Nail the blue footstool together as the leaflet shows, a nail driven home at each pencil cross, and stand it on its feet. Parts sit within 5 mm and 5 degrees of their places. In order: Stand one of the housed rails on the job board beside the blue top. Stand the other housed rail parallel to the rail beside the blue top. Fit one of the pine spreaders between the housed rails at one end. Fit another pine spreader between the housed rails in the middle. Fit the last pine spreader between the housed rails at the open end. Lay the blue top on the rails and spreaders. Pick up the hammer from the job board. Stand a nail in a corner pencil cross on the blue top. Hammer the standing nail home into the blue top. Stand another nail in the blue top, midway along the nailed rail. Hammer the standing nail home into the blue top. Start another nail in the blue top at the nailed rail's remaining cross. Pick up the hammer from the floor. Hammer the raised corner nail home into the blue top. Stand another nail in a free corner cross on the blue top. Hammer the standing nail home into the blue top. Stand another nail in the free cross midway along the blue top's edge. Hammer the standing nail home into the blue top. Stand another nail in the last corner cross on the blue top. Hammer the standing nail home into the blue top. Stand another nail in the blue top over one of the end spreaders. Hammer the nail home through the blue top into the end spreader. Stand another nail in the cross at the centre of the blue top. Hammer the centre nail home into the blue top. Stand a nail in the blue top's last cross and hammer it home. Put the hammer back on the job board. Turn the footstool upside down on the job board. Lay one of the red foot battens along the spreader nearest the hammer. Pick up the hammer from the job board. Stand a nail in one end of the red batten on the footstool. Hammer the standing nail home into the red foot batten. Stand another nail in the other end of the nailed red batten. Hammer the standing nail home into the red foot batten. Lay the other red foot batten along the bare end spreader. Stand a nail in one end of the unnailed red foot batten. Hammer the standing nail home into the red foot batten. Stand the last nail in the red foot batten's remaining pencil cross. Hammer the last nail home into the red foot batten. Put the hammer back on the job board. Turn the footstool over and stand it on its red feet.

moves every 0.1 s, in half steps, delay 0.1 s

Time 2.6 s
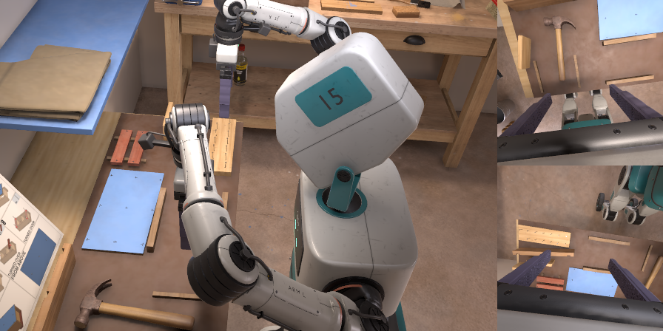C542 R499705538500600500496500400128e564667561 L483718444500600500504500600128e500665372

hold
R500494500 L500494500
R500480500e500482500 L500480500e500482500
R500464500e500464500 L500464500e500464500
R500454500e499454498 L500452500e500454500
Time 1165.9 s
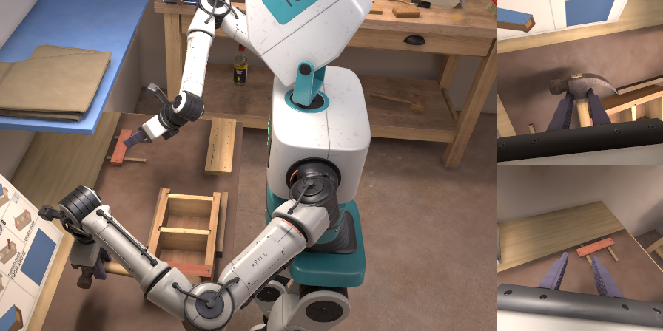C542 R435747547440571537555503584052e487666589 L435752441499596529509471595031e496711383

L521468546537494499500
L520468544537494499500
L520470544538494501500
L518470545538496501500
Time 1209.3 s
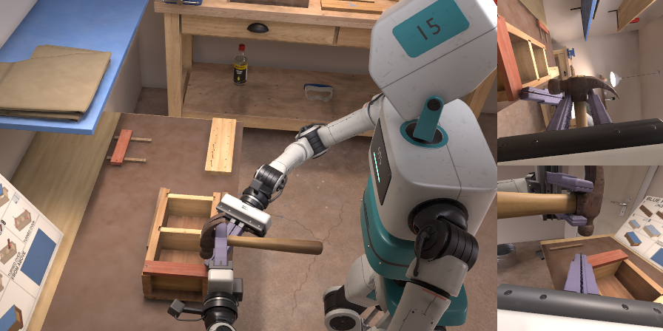C542 R493755442449533421416499554002e564752559 L499727446498500600500400500032e572742362

hold
hold
hold
R503498503
R507492510
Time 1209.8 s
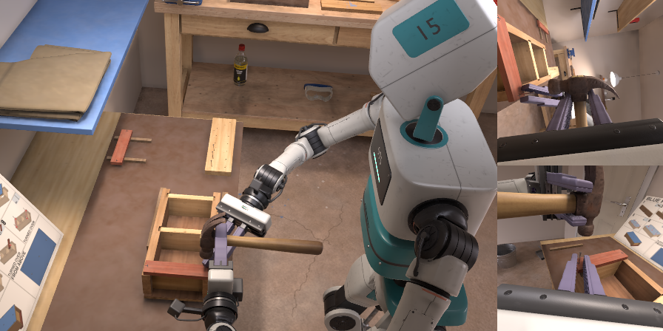C542 R493755443449533421416499554014e564752559 L499727446498500600500400500032e572742362

R514486525
R518484538
R485488526
R435494500
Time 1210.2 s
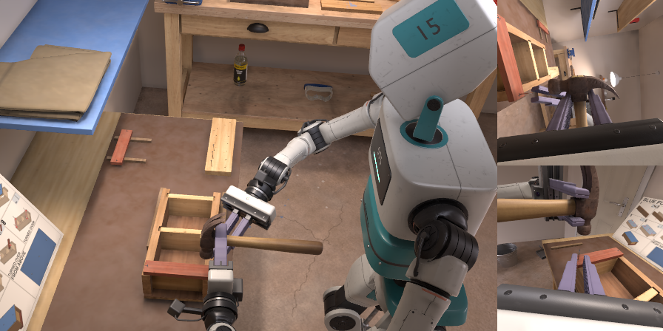C542 R494752449448533421416499554014e565751564 L499727446498500600500400500032e572742362

R404498482501500497500
R397500478
R408500481
R426500484e457458465
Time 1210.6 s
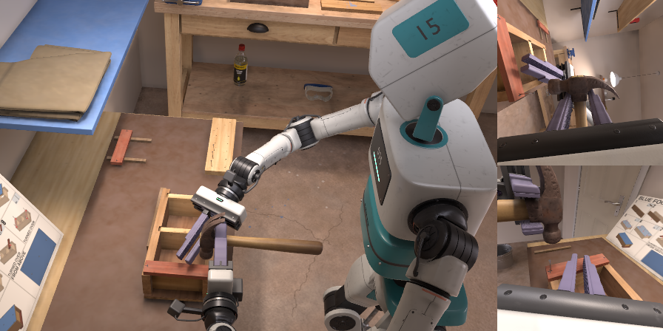C542 R473752444449534421416500554014e553742556 L499727446498500600500400500032e572742362

R453508490e476474476
R480518498
R497522499
R500518500
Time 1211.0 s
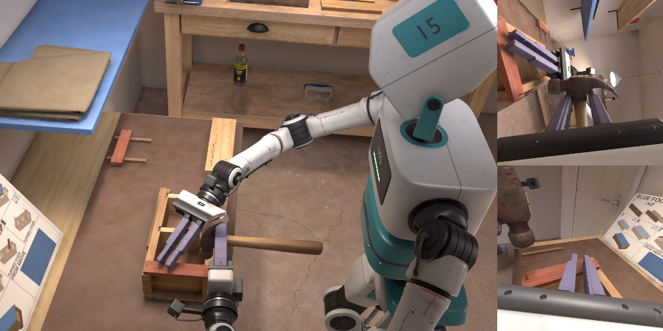C542 R467755443449533421416499554014e551739553 L499727446498500600500400500032e572742362

R500514500
hold
R501512502503500497500
hold
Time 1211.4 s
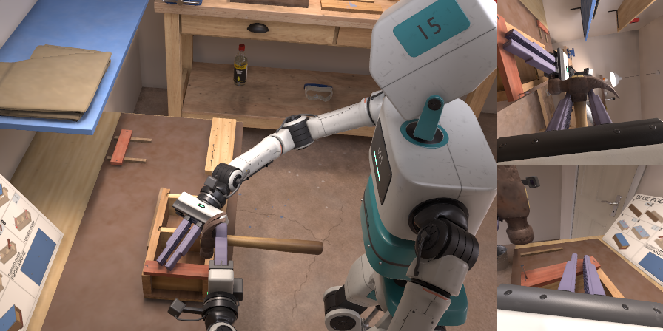C542 R467755443449533421416500554014e551739553 L499727446498500600500400500032e572742362

hold
L506438498523492514500
L511390494544488526500
L508418493531492519500
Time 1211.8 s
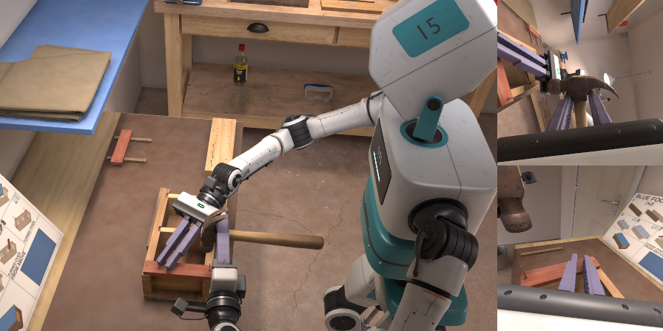C542 R467755443449533421416500554014e551739553 L500715445494484598510402484032e575746363

L500494500506498500500
L485640517473500460500e512492486
L479730526453500437500e507488483
L497550503492500488500e505500494
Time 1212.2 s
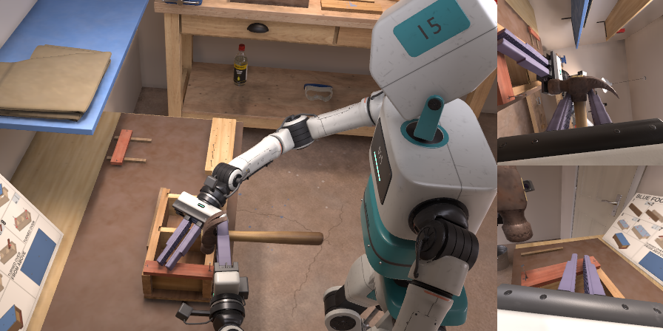C542 R467755443449533421416500554014e551739553 L498737448491497600489401496032e577746362

L512336479531498545500e498506507
L514322479535498545500e492504509
L509448495509500514500e497500503
L486636515474500464500e508498493
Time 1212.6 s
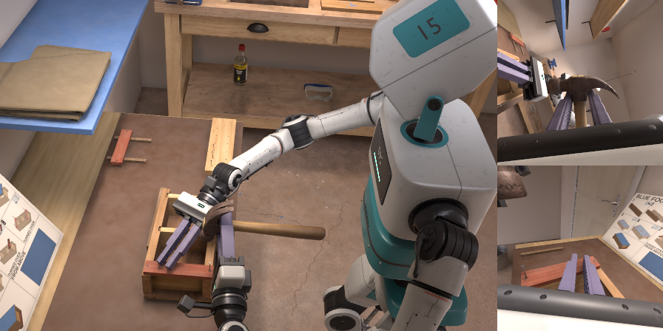C542 R467755443449533421416500554014e551739553 L500714446492481598511402482032e576747363

L478730524455502439500e503492491
L497550503494500487500
L515340481531498545500
L514322479535500545500
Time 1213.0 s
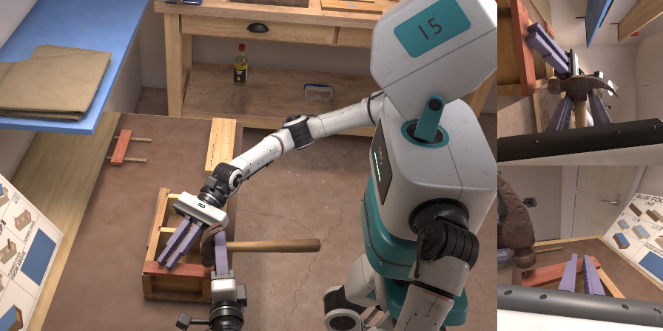C542 R467755443449533421416500554014e551739553 L499722446491486599503401486032e577747363

L506446494508502512500
L486634515474500464500e508490487
L478728524455500439500e506488486
L497550503492500488500e505498496
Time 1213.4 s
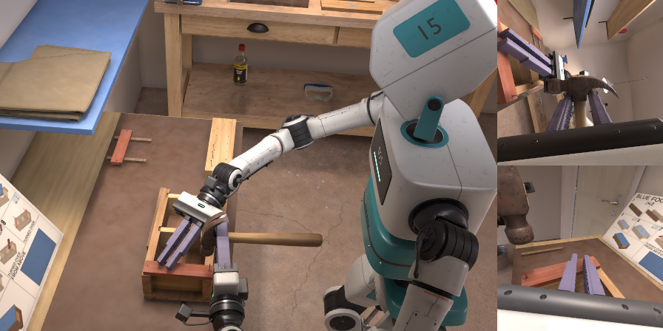C542 R467755443449533421416500554014e551739553 L498737448491497600488401496030e576746362

L513340481531498545500e500506506
L512324479535498545500
L508448493509500514500
L488634514472502465500
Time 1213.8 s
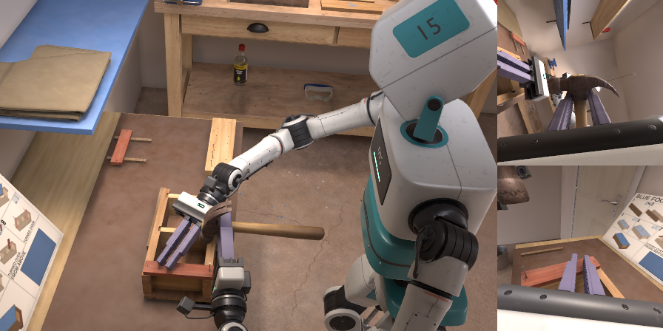C542 R467755443449533421416500554014e551739553 L500715446492482598509402482031e576747363

L478728524453500439500e501490489
L495546504492500488500e505496494
L513350481528498543500e501502502
L508384485515500533500e498494494
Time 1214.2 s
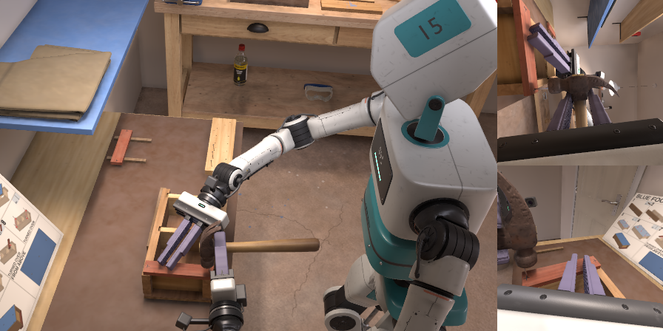C542 R467755443449533421416500554014e551739553 L499724447491487599502401487031e577746362

L500532500477500499500e498478482
L492572502477498486500
L494528500
hold
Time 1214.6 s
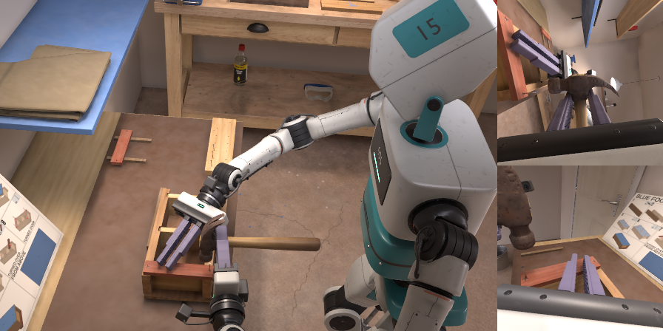C542 R467755443449533421416500554014e551739553 L499730447491500600500400500030e576743360

hold
R501512502 L503436495529502512500
L507384489555504520500
L505414490541502516500e495540544
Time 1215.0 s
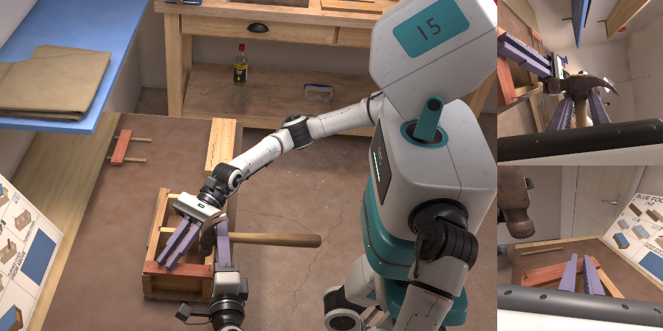C542 R467755443449533421416500554014e551739553 L499718445493479598507402480030e576748364

L499492498511500501500e501522523
L490628516476500466500e516508497
L486734528453500437500e519498486
L497584509485500478500e509500495
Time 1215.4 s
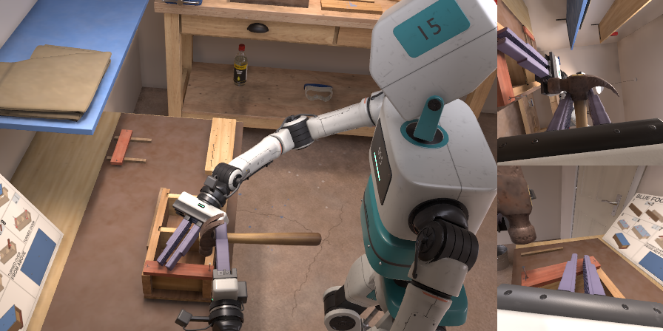C542 R467755443449533421416500554014e551739553 L498737448490490599488401488031e578751366

L507362483525500538500e487504512
L505322477536500547500e479508519
L509410489516500524500e486500509
L495596512483500474500e515498489
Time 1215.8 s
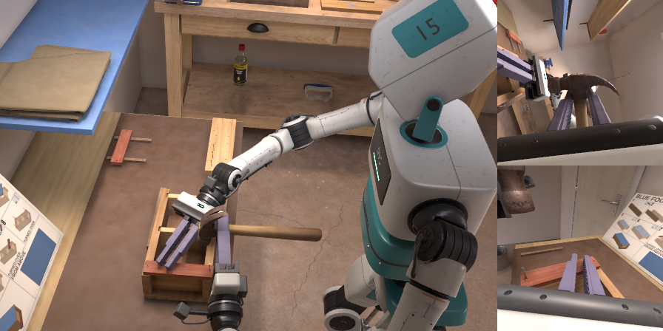C542 R467755443449533421416500554014e551739553 L500715445493475597509403476030e576751368

L485732526455500437500e521492481
L495596510481500474500e510498493
L507360483525498540500e489504512
L505320477537500549500e480506517
